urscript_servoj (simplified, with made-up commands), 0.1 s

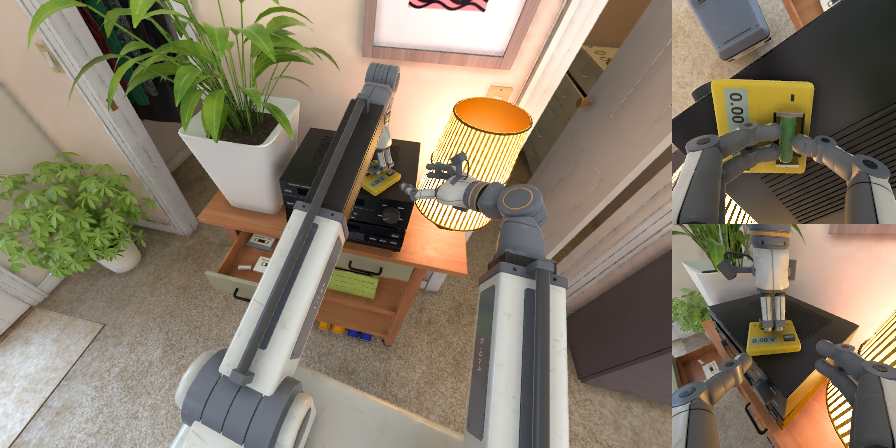R joints -2 106 6 53 -62 28, 597 26 446, 56 73 -38, 81 -57 9, 69, tips 0 -44 145, 12 43 146, -12 42 146. L joints -1 109 229 -1 -108 -117, 667 163 386, 0 1 -100, 47 88 1, 10, tips 0 16 130, 12 -10 131, -12 -11 131. Torso joints 675. Camera 34 28 883, 61 23 -75, 36 -93 0
right: servoj([-0.0418, 1.8455, 0.006, 0.9313, -1.0871, 0.4840])
right: rq_move(115)
right: set_thumb([0.000, -0.044, 0.145])
right: set_index([0.012, 0.043, 0.146])
right: set_middle([-0.012, 0.042, 0.146])
left: servoj([-0.0153, 1.8947, 0.229, -0.0092, -1.8933, -2.0495])
left: rq_move(236)
left: set_thumb([0.000, 0.016, 0.130])
left: set_index([0.012, -0.010, 0.131])
left: set_middle([-0.012, -0.011, 0.131])
set_torso([0.675])

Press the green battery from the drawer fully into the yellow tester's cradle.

right: rq_move(114)
right: set_index([0.012, 0.042, 0.146])
right: set_middle([-0.012, 0.042, 0.147])
left: servoj([-0.0158, 1.9031, 0.231, -0.0090, -1.9020, -2.0490])
left: rq_move(232)
left: set_thumb([0.000, 0.017, 0.130])
left: set_index([0.012, -0.011, 0.131])
left: set_middle([-0.012, -0.012, 0.131])
